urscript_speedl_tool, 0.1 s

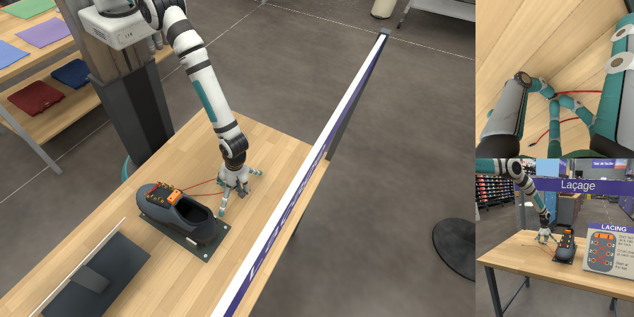R -11 846 507, 0 100 0, -77 0 64, 14, tips 0 -15 133, 113 -37 129, 9 12 133, -9 12 132, -109 -35 133. Base. Camera 849, 0 80 61, 100 0 0

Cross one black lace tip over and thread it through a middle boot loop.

speedl(in_tool([0.008, 0.007, 0.000, 0.00, 0.00, 0.00]), a=5)
rq_move(233)
set_thumb([0.000, 0.000, 0.000])
set_index([0.000, 0.000, 0.000])
set_middle([0.000, 0.000, 0.000])
set_ring([0.000, 0.000, 0.000])
set_little([0.000, 0.000, 0.000])
set_base([0.000, 0.000, 0.00])
